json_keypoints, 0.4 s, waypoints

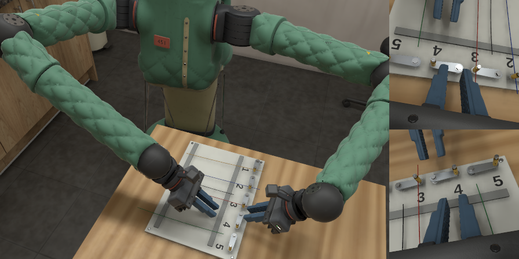R 775 274 851, 9 76 -64, 99 -13 0, 14. L 767 375 854, -14 -69 -71, -98 19 0, 18. Base. Camera 1289 333 1679, -68 -15 -71, -22 98 1
{"right": {"points": [763.8, 182.8, 928.1, 758.3, 276.1, 850.9, 792.0, 271.9, 850.9]}, "left": {"points": [783.0, 458.5, 938.7, 748.2, 378.9, 853.7, 785.2, 371.7, 853.7]}, "base": [0.0, 0.0, 0.000]}

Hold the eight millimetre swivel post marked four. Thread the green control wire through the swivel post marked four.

{"right": {"points": [802.4, 158.9, 920.6, 795.8, 252.0, 843.4, 829.6, 248.1, 843.3]}, "left": {"points": [807.5, 456.4, 936.2, 777.9, 374.7, 851.3, 815.3, 369.7, 851.4]}}
